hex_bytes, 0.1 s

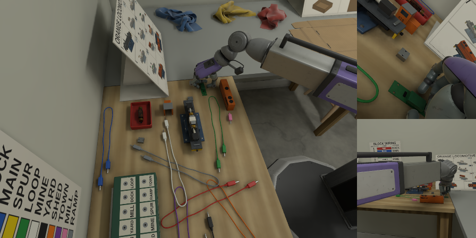R 101 628 578, -1 100 0, -99 -1 -13, 12, tips 18 26 104, 17 69 105, 6 36 87, -8 31 78, -18 32 70. Base. Camera 625, 0 83 56, 100 0 0

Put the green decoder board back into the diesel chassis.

800800800800800800EF580080D80080C7E6801800800800800800800800800800800800800
